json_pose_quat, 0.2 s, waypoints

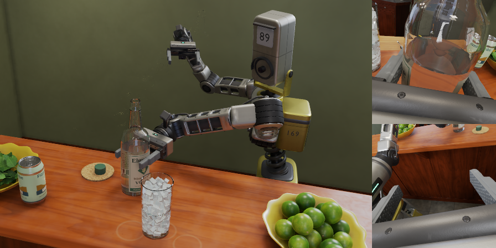R 413 -77 1325, -28 91 -31, 96 29 0, 110. L 410 617 1249, 40 91 -10, 92 -40 0, 78. Camera 107 1495 1816, 16 -88 -44, -98 -20 6
{"right": {"position": [0.413, -0.077, 1.325], "rotation": [0.474, -0.483, -0.648, -0.350], "gripper": 0.110}, "left": {"position": [0.410, 0.617, 1.249], "rotation": [0.366, -0.619, -0.406, -0.564], "gripper": 0.078}}

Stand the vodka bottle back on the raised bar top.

{"right": {"rotation": [0.476, -0.479, -0.649, -0.352]}, "left": {"position": [0.408, 0.617, 1.248], "rotation": [0.364, -0.616, -0.408, -0.567], "gripper": 0.068}}
